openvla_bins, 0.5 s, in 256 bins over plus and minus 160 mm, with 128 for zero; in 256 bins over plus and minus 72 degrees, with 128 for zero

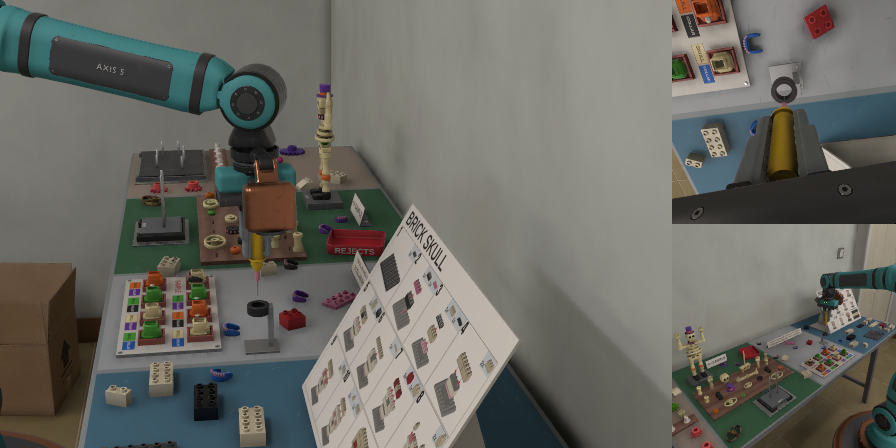R -116 35 1390, -1 95 32, 97 -7 23, 18. Base. Camera 641, 0 -95 -32

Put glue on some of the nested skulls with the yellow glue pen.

128 170 142 128 128 128 32 128 128 128
